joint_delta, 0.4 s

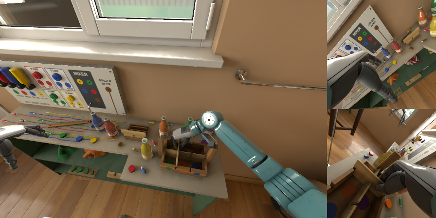R joints 45 17 -50 81 71 -72 -51, 450 -17 92, -2 6 -100, -2 100 6, 2, tips 15 37 125, 21 54 126, 3 53 126. L joints -27 39 61 128 68 -89 -8, 277 500 242, 0 0 -100, -100 0 0, 96, tips 15 12 123, 21 -106 124, 4 -106 125. Torso joints 379. Base. Camera 127 12 640, 72 10 -69, 14 -99 0

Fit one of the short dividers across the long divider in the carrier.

R494498495495490512493498t500505498i500498500m500498499 B500500500
